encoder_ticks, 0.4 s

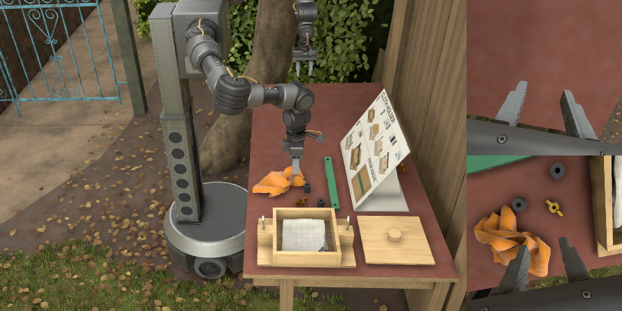R joints 90 73 -106 106 -75 -5 -58, 411 -506 951, 0 0 -100, 2 -100 0, 39. L joints 99 25 -116 113 -67 -1 88, 464 182 972, -1 0 -100, -100 -2 1, 45. Torso joints 825. Base. Camera 359 -1811 1968, -10 80 -59, 99 9 -5
3070,2873,844,3260,1200,1994,1390,39,3171,2328,733,3334,1286,2040,3046,45,825,0,0,2048

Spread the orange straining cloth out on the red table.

3060,2812,834,3405,1200,1948,1590,39,3169,2328,732,3333,1287,2038,3045,45,826,0,0,2048
